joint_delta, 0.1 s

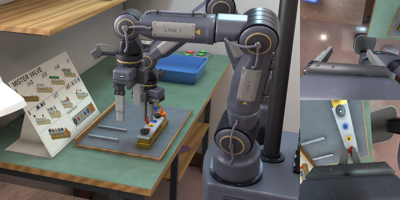R joints -58 44 -50 107 17 49 103, 422 -87 912, 0 0 -100, -99 17 0, 13. L joints -4 -7 -12 95 -21 90 -8, 327 362 1134, 0 0 -100, 0 -100 0, 110. Torso joints 493. Base. Camera -96 1501 1630, 29 -89 -36, -95 -31 2

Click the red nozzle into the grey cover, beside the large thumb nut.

R495504505500505498506487 B500500500
